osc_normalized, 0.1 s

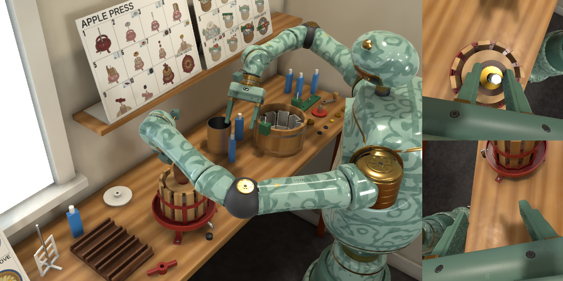R 448 -80 254, 8 60 -80, 99 -14 0, 72. L 571 135 236, -12 -49 -86, -97 24 0, 31. Base. Camera 225 1094 1057, 21 -78 -59, -96 -26 1

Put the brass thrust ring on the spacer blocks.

[0.000, 0.000, 0.000, 0.000, 0.000, 0.000, -0.32, 0.000, 0.000, 0.000, 0.000, 0.000, 0.000, 0.02, 0.000, 0.000, 0.000]
